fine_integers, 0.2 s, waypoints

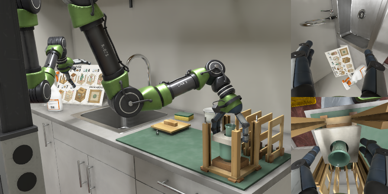R 506 -456 141, 0 -3 -100, 1 100 -3, 102, tips 0 -60 145, 12 59 146, -12 59 147. L 461 480 292, 82 16 -54, -57 18 -80, 126, tips 0 75 145, 12 -74 147, -12 -74 147. Base. Camera -443 -1083 559, 64 73 -23, 74 -67 -5
50613,-45601,14056,-137,-31375,423,10199,0,-6041,14535,1151,5866,14646,-1151,5872,14656,46128,47978,29150,-14871,16406,-6201,12610,0,7517,14544,1151,-7404,14656,-1151,-7404,14656,0,0,0

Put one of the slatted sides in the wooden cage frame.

50617,-45586,14094,-134,-31379,439,11197,0,-6473,14523,1152,6391,14635,-1152,6396,14645,46110,47991,29140,-14878,16406,-6208,12610,0,7519,14542,1151,-7410,14652,-1151,-7410,14652,1,4,2
